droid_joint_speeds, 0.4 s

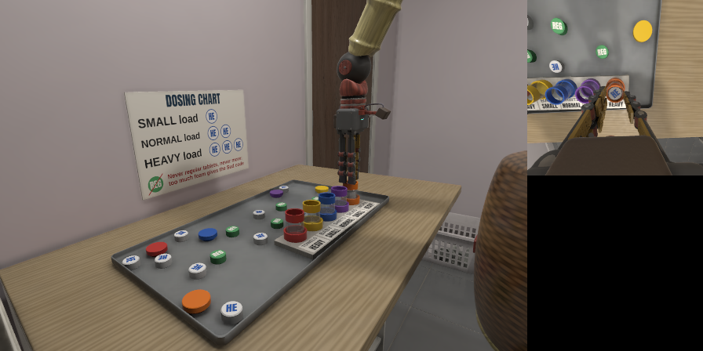R joints 2 10 38 103 0 29 -7, 503 -15 101, 0 0 -100, 9 -100 0, 35. Torso joints 301. Camera 108 681 316, 71 -66 -26, -69 -72 -5

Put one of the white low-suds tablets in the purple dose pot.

[-0.01, 0.00, -0.01, -0.01, 0.00, 0.02, 0.01, 0.67, 0.000]
